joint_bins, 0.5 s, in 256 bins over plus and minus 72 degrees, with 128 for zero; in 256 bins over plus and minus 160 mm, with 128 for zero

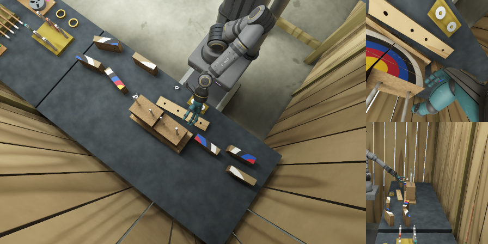R joints 64 -34 76 141 -69 -28 -59, 472 115 185, 99 -1 -10, -9 42 -90, 54, tips 13 6 105, 18 73 105, 3 73 105. Torso joints 495. Base. Camera 665 227 1296, -16 -11 -98, -60 80 0

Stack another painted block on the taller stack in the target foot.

132 124 153 113 170 158 171 171 128 128 128 128 128 128 128 128 128 128 128 128 128
